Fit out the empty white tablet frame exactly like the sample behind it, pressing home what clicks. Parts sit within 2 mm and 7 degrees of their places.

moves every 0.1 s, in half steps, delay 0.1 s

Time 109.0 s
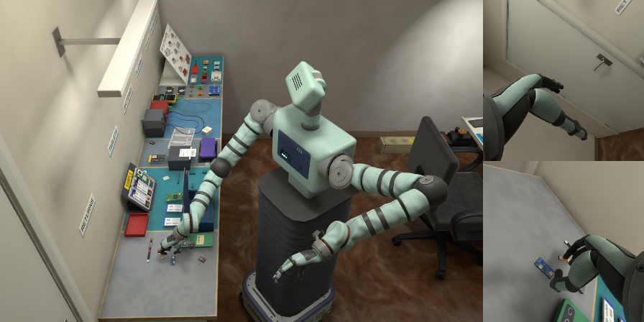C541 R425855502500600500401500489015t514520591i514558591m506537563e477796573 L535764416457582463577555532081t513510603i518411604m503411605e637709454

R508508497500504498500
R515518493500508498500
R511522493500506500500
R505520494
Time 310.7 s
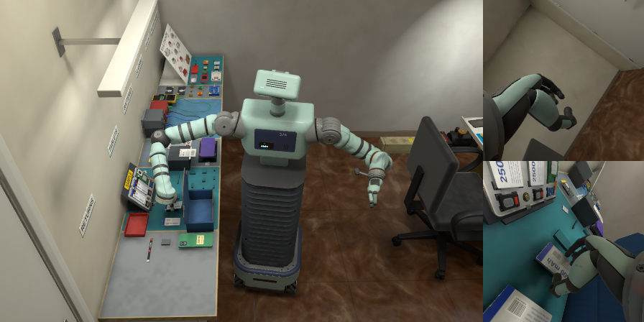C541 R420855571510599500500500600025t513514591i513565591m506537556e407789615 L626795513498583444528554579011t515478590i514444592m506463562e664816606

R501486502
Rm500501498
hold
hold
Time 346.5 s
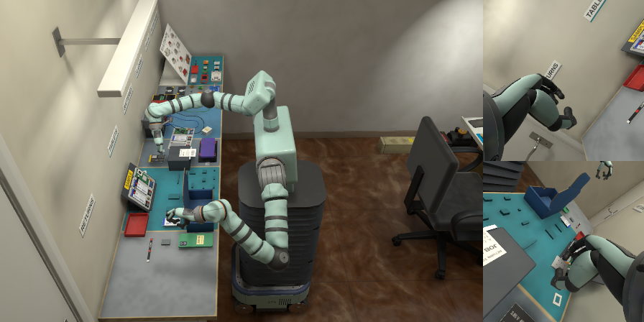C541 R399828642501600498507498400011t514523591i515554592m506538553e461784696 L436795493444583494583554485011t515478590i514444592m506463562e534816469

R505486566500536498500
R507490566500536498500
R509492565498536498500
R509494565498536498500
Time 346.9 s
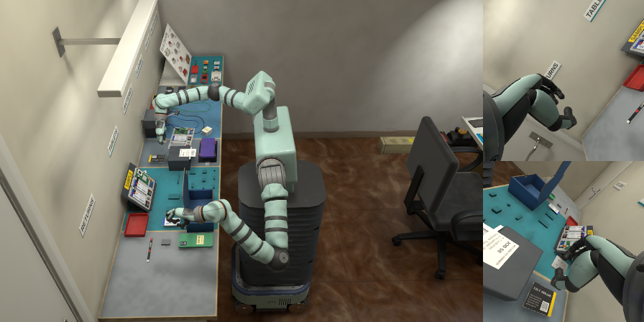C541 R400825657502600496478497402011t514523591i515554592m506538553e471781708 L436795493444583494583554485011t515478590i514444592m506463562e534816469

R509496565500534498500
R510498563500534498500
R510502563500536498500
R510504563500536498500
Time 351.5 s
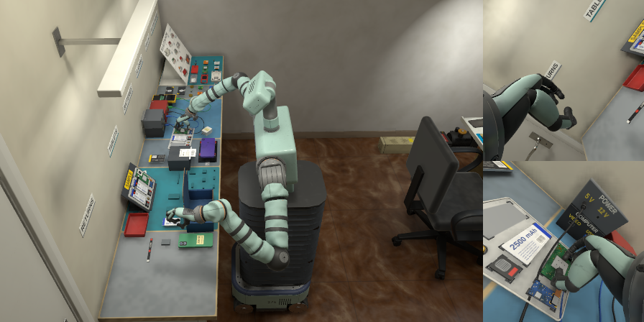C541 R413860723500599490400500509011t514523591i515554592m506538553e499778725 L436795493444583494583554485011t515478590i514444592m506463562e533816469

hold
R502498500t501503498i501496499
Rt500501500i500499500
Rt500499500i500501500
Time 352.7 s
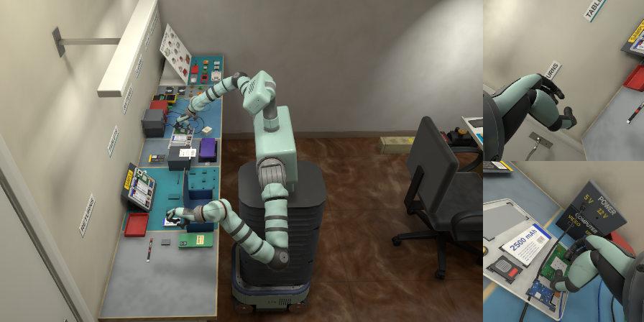C541 R413859723500599490400500509015t514520591i514559592m506536560e499777726 L436795493444583494583554485011t515478590i514444592m506463562e533816469

hold
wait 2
Rt501505500i501495500
hold
Ri501494500
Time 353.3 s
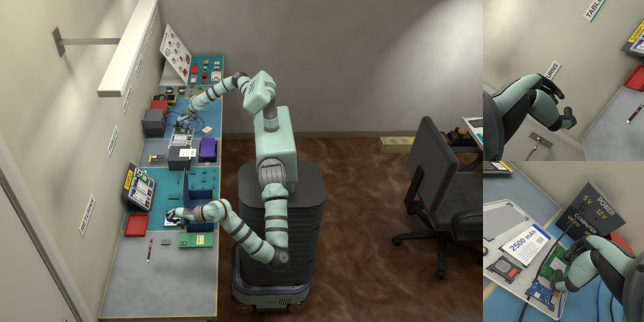C541 R413859723500599490400500509012t514522591i514557592m506536562e499777726 L436795493444583494583554485011t515478590i514444592m506463562e533816469

Ri500495500
Rt500501500i500495500
Rt500502500
Rt500503500
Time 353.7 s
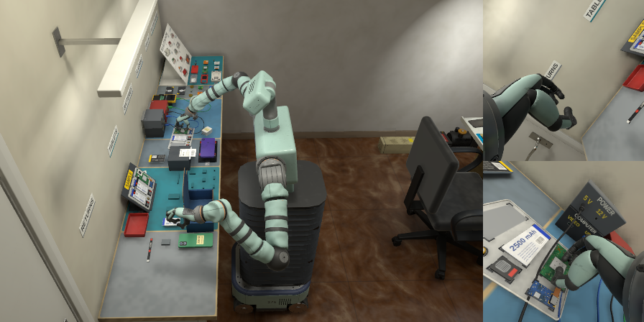C541 R413859723500599490400500509006t515525591i515551592m506536562e499777726 L436795493444583494583554485011t515478590i514444592m506463562e533816469

Rt500503500
Rt500500499
Rt500502498i501496498m500500499
R502498500506500499500t500501500i500500499m499500500
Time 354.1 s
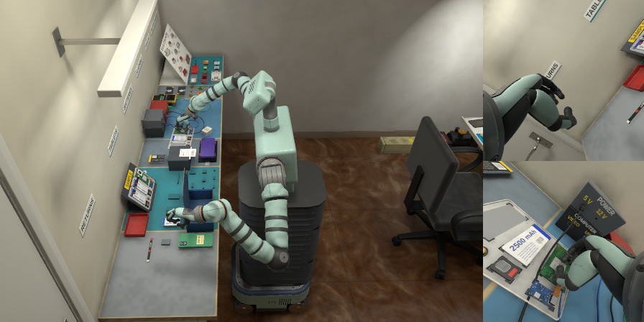C541 R413859723500599490400500509002t515528590i515549592m506536562e499777726 L436795493444583494583554485011t515478590i514444592m506463562e533816469

R502500500518500498500t500503499i500498498
R502504500518500500500t500501501i500502501m500500501
R502508498
R502512498
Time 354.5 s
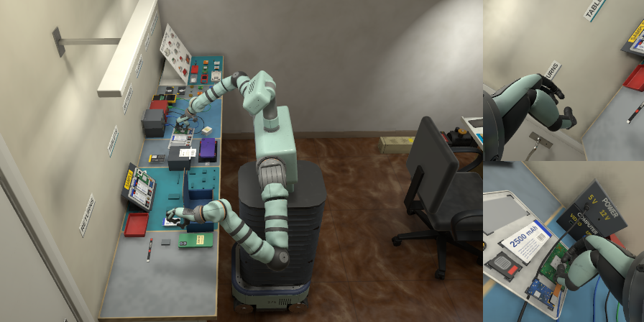C541 R413860724500600499400500509000t515529590i516548591m505536562e498776725 L436795493444583494583554485011t515478590i514444592m506463562e533816469

R502512500
R502516500i499501501
R502520500
R502524500
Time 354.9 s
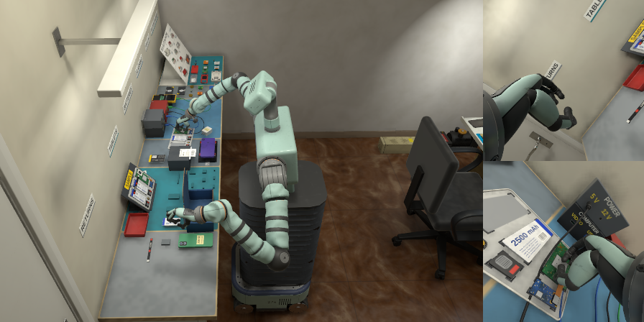C541 R413861723499600499400499509000t514530589i515549590m505536563e498778725 L436795492444583494582554485011t515478590i514444592m506463562e533816470

R502530500502500498500t501501501i500499501
R502532500t501505499i501496499m500500498
Rt502510497i502492497m500500497
Rt502514494i502488495
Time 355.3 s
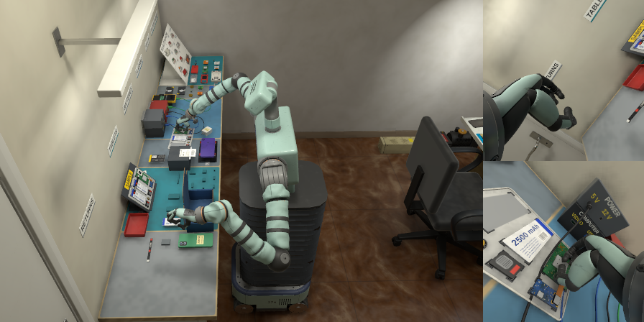C541 R413862723499600500400499509000t514532587i516547588m506537561e497779725 L437795492444583494582555485011t515478590i514444592m506463562e533816470

Rm500500497
R504520501t502507498i500494499m500500497
R504510501t502505499i500495500
R504500501t501504500i500496501m500500497
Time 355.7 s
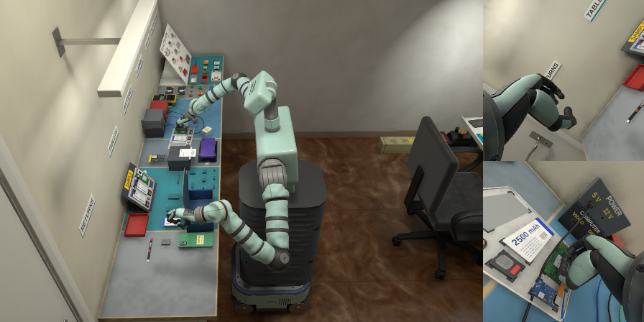C541 R413862723499600500400499509000t515535586i517545587m506537557e497778725 L436795492444583494583554485011t515478590i514444592m506463562e533816469

R502490502t501503500i500497501
R502482502t500501501i499499502m500500497
R504474501t500495503i499506503m500500507
R504472501i499506503
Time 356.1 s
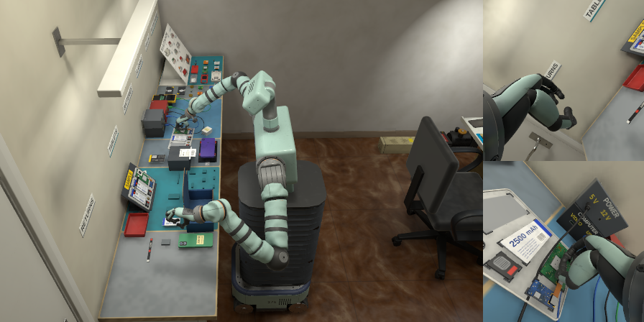C541 R413859724500600500400500509000t514534589i516545590m506536556e499776725 L436795493444583494583554485011t515478590i514444592m506463562e533816469

R503472506i499504502
R503478506
R503488504t500499500
hold
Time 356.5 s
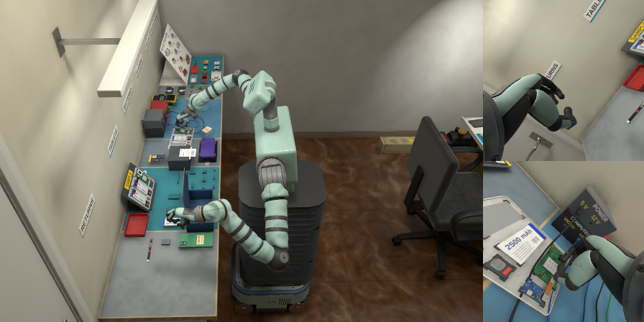C541 R413855725500600500400500509000t515530590i515549592m506537563e500774726 L436795493444583494583554485011t515478590i514444592m506463562e533816469

R502496502
hold
hold
hold
R503476496502500500500
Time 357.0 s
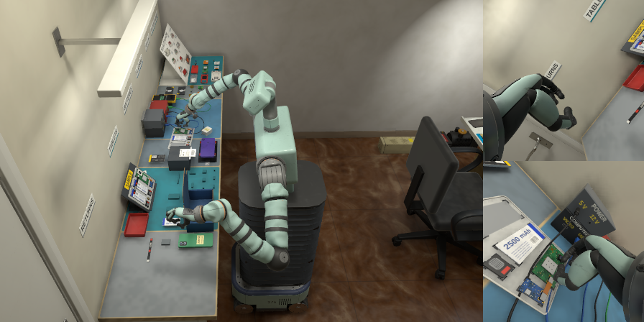C541 R414855725500600500400500509000t515530590i515549592m506537563e500773726 L436795493444583494583554485011t515478590i514444592m506463562e533816469

R505450491504500501500
R511428478509500507500
R516416466514498514500
R520410455517492520500
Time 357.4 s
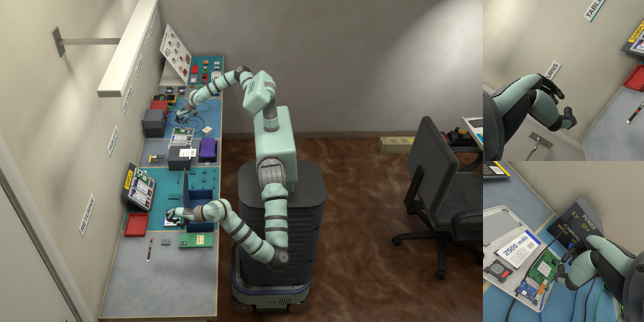C541 R415843722496600506400496509000t515530590i515549592m506537563e506765727 L436795493444583494583554485011t515478590i514444592m506463562e534816469

R525408446518488526500
R527410442514486528500
R529412442508484529500
R533414443502482530500
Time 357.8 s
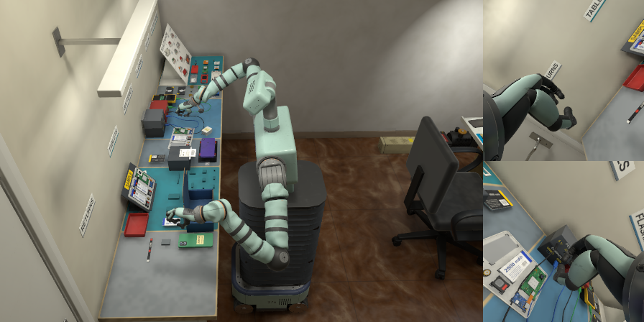C541 R419823711476596517403475498000t515530590i515549592m506537563e517754726 L436795493444583494583554485011t515478590i514444592m506463562e533816469

R537416445498480531500
R542416448496480531500
R544418454493482527500e568470483
R544430464493486521500e569482485
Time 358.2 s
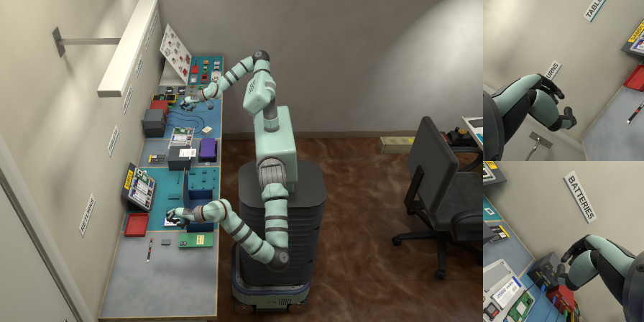C541 R427804698452587511413454485000t515530590i515549592m506537563e531743722 L436795493444583494583554485011t515478590i514444592m506463562e533816469

R539446475494490515500
R524470487495494507500
R508488497
hold
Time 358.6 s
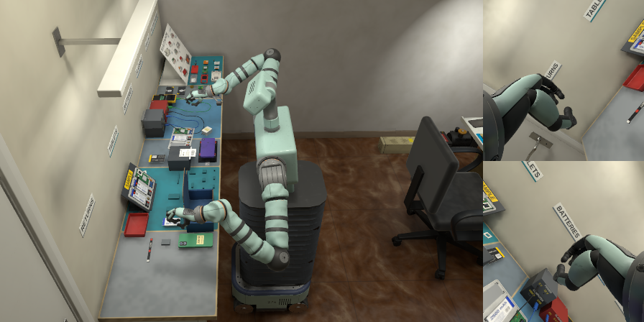C541 R433795693444583505418445482000t515530590i515549592m506537563e539742720 L436795493444583494583554485011t515478590i514444592m506463562e533816469

hold
hold
hold
B500504497
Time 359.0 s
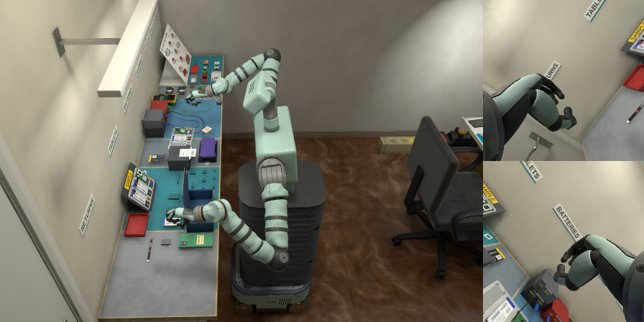C541 R433795694444583504418445482000t515530590i515549592m506537563e539742720 L436795493444583494583554485011t515478590i514444592m506463562e533816469

B499515489
B498529478
B497542469
B497552463
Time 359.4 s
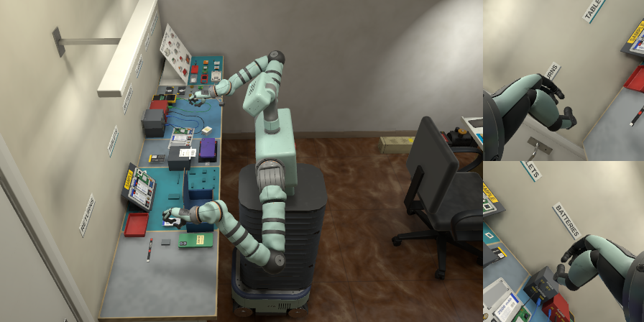C541 R440795690444583507417445487000t515530590i515549592m506537563e548741708 L431794489444583497582554479011t515478590i514444592m506463562e527816459

B497555461
B497553462
B497546466
B498534474
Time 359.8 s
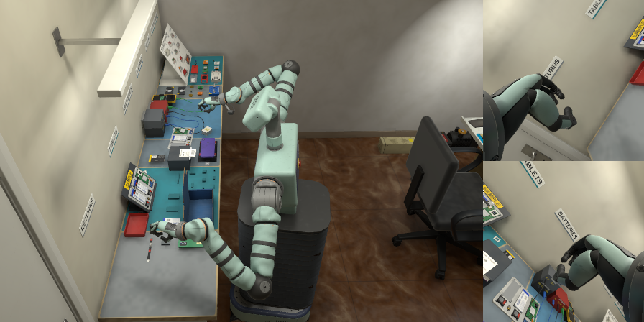C541 R452794675445583515416445496000t515530590i515549592m506537563e562742684 L420795476444583504579554471011t515478590i514444592m506463562e512816438

B499519486
hold
hold
hold
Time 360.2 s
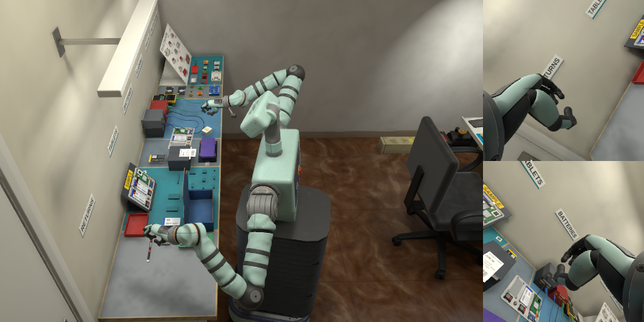C541 R455794673446583516416445499000t515530590i515549592m506537563e565742678 L418795476444583505578554468011t515478590i514444592m506463562e508815434

hold
hold
hold
hold
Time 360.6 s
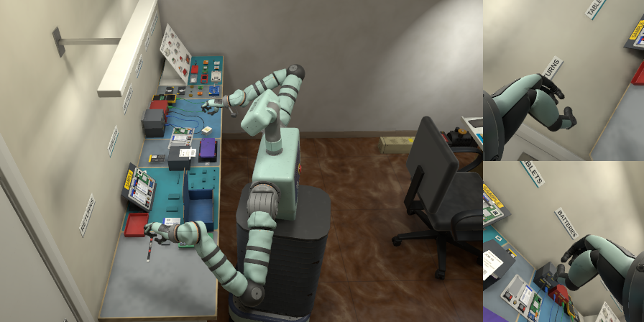C541 R455795673446583515416445499000t515530590i515549592m506537563e564742678 L418795476444583505578554469011t515478590i514444592m506463562e509816434

hold
hold
L508510529498510494500t499504500i499495499
L513526555498520488500t499510501i499489499
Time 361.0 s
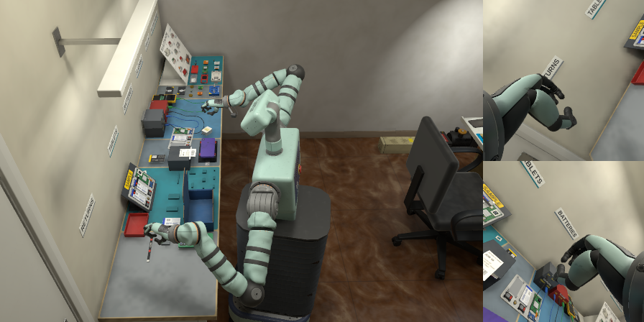C541 R455795674446583515416445499000t515530590i515549592m506537563e564742678 L418796479446584506578553466013t514479590i514443592m506463562e508815434

L511532568497526486500t498513502i498486501
L508534573497530484500t499511502e468486498
L504534573496532482500e458484502
L501532571496534482500e453480504
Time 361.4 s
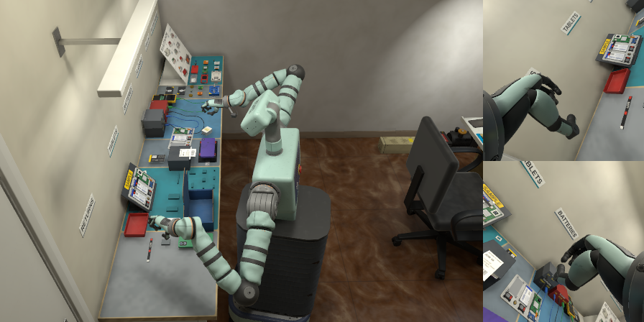C541 R455795674446583515416445499000t515530590i515549592m506537563e564742678 L420805495459590514574542448033t513492593i512430593m506463562e501812433

L499532572496534482500i500499500e448480507
L498532568495534480500e441484514
L497532566495532480500e437490520
L496532567495532480500e435494527
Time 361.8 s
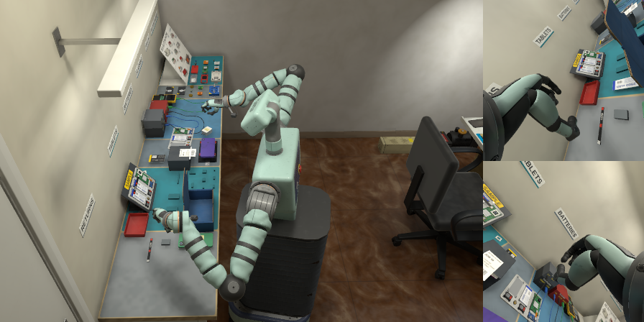C541 R455795674446583515416445499000t515530590i515549592m506537563e564741678 L420812509474595518565531431034t513493593i512429593m506463562e492809435

L494534568495532480500e434500535
L493534566495532480500e436504541
L494536563495532480500e436510547
L494536563495532480500e439512555
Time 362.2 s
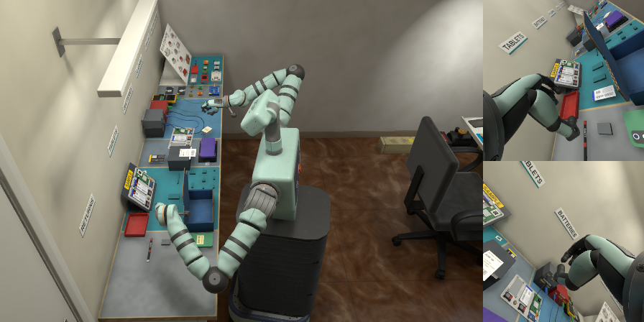C541 R455795674446583515416445499000t515530590i515549592m506537563e564742678 L419822525496598517548517414034t513493593i512429593m506463562e474809445

L494538561495530480500
L493540560497530478500
L493544560497530478500
L494548557495528480500
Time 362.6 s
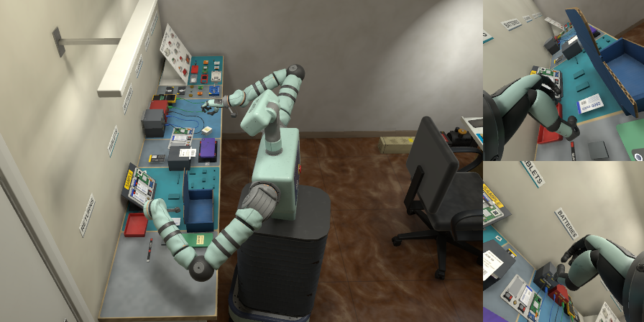C541 R455795674446583515416445499000t515530590i515549592m506537563e565741678 L418832539516598513528508404034t513493593i512429593m506463562e462811459

L493554553495528480500
L493558549495528479500
L497558539495524480500
L499554528497520486500
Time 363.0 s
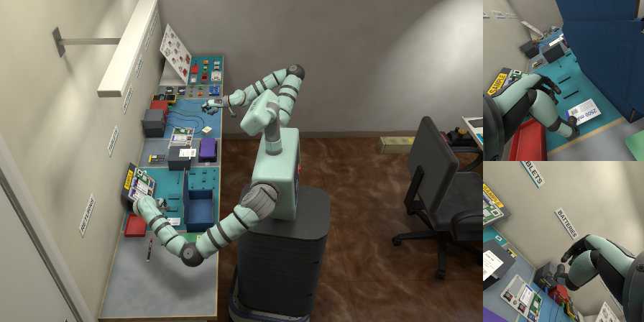C541 R455795674446583515416445499000t515530590i515549592m506537563e565741678 L417845550534594504508501400034t513493593i512429593m506463562e454813476

L501540515499512492500
L501526504501506496500
L502514499
L499506498
